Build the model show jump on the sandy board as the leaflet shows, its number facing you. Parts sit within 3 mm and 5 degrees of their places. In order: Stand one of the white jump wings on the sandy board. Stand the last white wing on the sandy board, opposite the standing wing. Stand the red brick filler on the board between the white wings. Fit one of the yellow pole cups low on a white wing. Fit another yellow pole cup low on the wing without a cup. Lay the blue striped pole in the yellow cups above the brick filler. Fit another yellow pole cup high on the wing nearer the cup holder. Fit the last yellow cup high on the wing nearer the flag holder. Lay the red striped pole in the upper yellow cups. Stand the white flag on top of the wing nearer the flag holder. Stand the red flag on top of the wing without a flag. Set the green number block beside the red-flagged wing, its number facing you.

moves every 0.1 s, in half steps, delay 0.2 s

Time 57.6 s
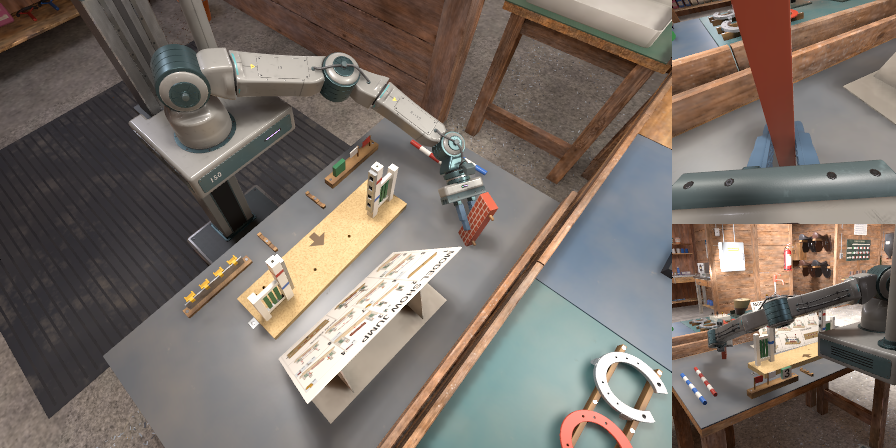C560 R587713371528547416405501469022e493651452

R469472503511506496500
R452478502518510497500
R434486505525514495500
R422494504531516494500
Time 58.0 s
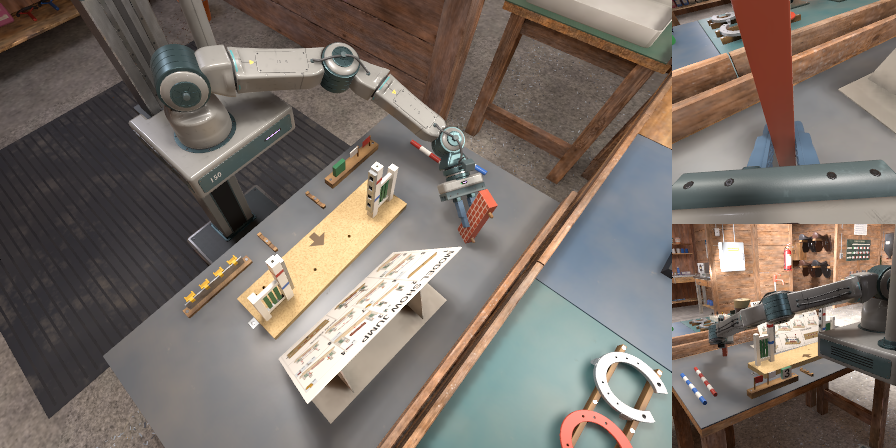C560 R585709371527549417405502470022e493645456

R416498501535518492500
R416498499535520492500
R420498497535520492500
R425498493533518494500
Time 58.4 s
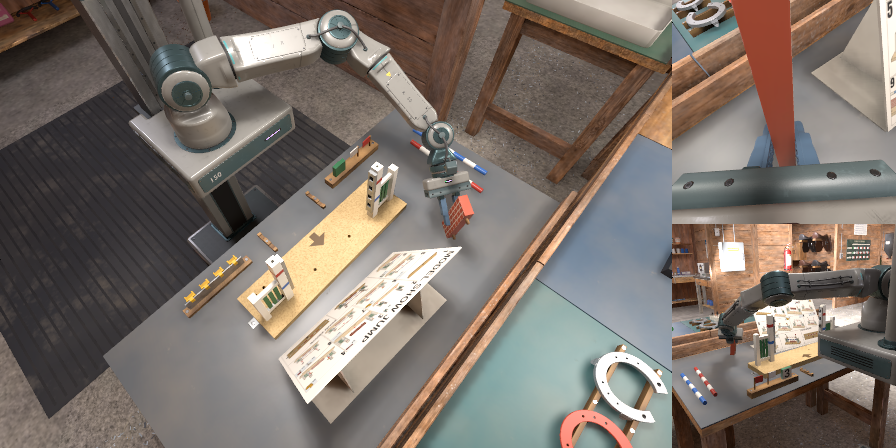C560 R570707371522565427402512482022e492627461

R430498487536518493500
R436500484536518493500
R438500481535520492500
R440502479535518492500
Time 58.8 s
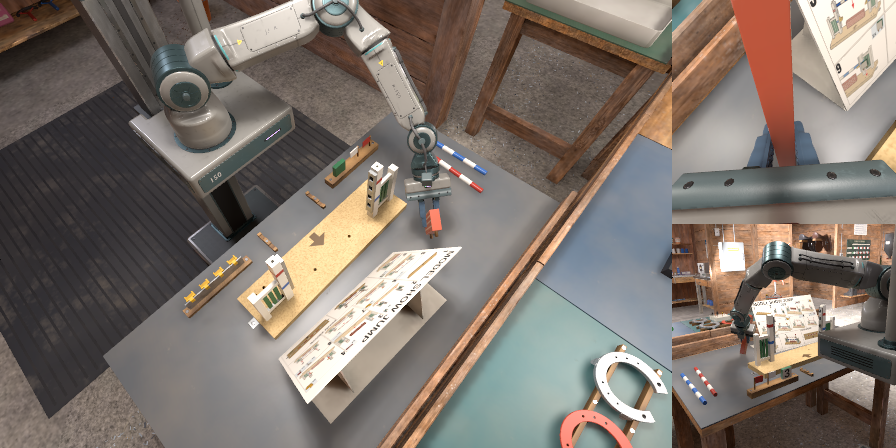C560 R555707369517580442402520499022e492607454

R441502478535518492500
R441502478535518492500
R441500480535518492500
R442496486535518492500
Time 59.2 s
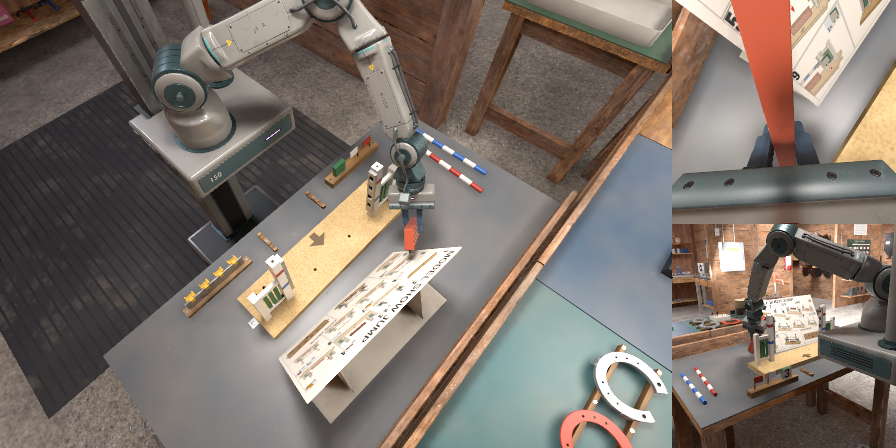C560 R543707365515591461404523516022e490589433

R439492489536518493500
R435490494536518493500
R433488497535518492500
R429488502535518492500
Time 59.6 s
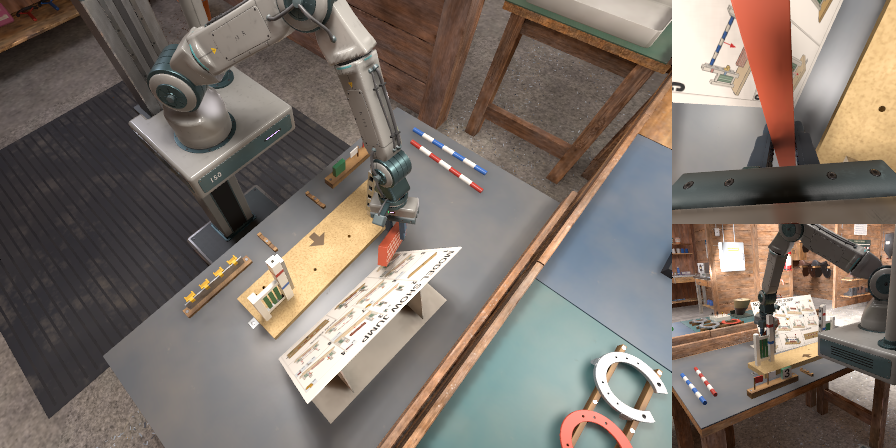C560 R532706361516597482409522534022e482578409

R427492505535518492500
R425496506535518492500
R424502508535520492500
R424506511535520492500
